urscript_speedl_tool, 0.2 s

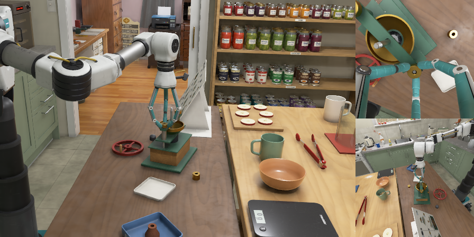R -33 523 1269, 0 100 0, -3 0 -100, 19, tips 0 -16 198, 15 4 198, -13 11 199. Base. Camera 700, 1 37 93, 100 -3 0

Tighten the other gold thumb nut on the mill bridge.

speedl(in_tool([0.000, 0.000, 0.000, 0.00, 0.00, 0.00]), a=5)
rq_move(211)
set_thumb([0.000, -0.006, 0.002])
set_index([0.003, 0.005, 0.002])
set_middle([-0.005, -0.005, 0.002])
set_base([0.000, 0.000, 0.00])
